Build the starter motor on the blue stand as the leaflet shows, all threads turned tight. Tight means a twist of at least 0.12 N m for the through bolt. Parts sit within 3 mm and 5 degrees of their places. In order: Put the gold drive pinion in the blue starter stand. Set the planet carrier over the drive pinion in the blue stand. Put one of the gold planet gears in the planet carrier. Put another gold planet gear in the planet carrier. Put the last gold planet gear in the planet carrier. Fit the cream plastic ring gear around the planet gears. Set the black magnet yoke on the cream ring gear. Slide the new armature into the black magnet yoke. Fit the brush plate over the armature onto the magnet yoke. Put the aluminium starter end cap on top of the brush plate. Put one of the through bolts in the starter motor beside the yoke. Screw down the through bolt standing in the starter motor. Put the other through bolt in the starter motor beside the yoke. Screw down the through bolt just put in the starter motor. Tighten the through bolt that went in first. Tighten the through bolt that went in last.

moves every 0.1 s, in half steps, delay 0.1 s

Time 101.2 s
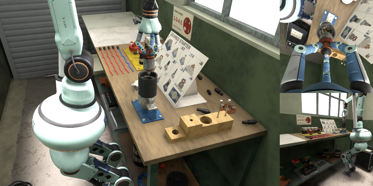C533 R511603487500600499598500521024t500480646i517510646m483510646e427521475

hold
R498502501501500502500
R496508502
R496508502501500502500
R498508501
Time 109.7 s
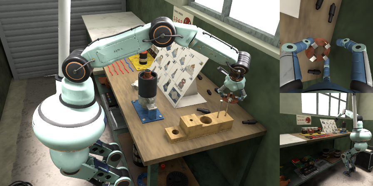C533 R616657495519587546597475507072t500454646i532519645m459525647e523576472

R488376498500494500500
R479376496500490500500
R457384492501484502500
R438396487501480502500
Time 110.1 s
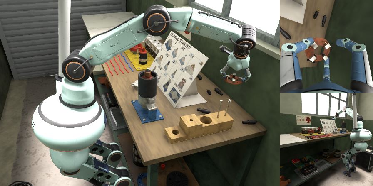C533 R612630495517587547596475512072t500454646i532519645m459525647e517565472

R420422486500480500500
R410450489500480500500
R399464489499480503500
R396472490499478503500
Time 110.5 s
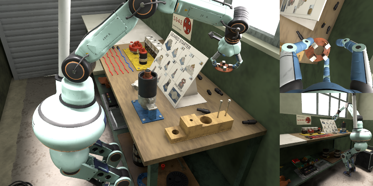C533 R594615492510587549593475526072t500454646i532519645m459525647e505549471

R388476494498476501500
R382476494498476501500
R378478496499476503500
R375480497499476503500
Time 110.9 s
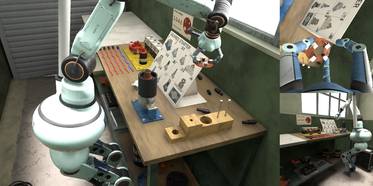C533 R569609491502587549588474541072t500454646i532519645m459525647e487535473

R375482497499474503500
R373482498499474503500
R374486500499476503500
R374492500499478503500
